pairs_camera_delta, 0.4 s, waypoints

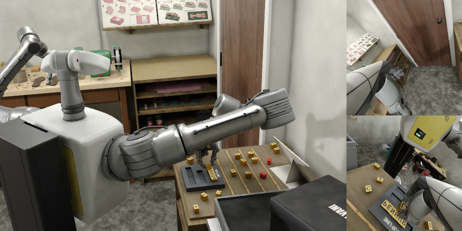R 131 183 1433, 16 90 41, -94 26 -20, 7, tips 16 34 134, 17 66 135, 7 48 68, -11 46 60. L -503 -163 1688, 5 92 39, -64 33 -70, 104, tips 9 10 133, 25 -112 135, 6 -113 135, -11 -113 131. Camera 823, -5 -92 -39

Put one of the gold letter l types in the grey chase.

R: position x=+8 y=-13 z=+61 rotation rx=+1.5 ry=+9.9 rz=+1.1 grip=-7 thumb thumb_x=+2 thumb_y=+19 thumb_z=-7 index index_x=+3 index_y=-19 index_z=-7 middle middle_x=+0 middle_y=+0 middle_z=+0 ring ring_x=+0 ring_y=-1 ring_z=+2 | L: position x=+0 y=+0 z=+0 rotation rx=-0.1 ry=-0.4 rz=-0.2
